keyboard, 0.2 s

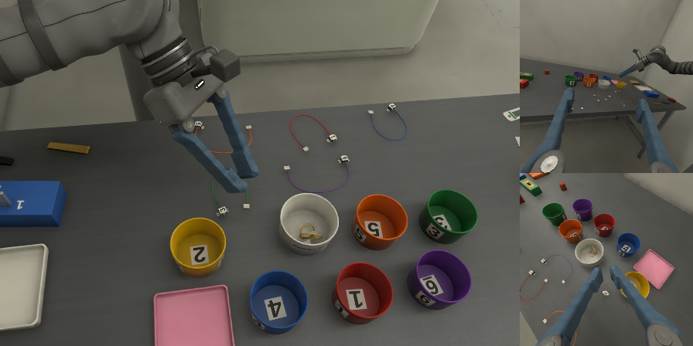R 10 493 325, 51 76 -40, -47 -13 -87, 15. L 241 444 774, -23 7 -97, -97 -10 22, 124. Camera 628, 6 83 56, 100 -7 0

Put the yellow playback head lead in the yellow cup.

R> d25 f8 w3 k1 e1 j8
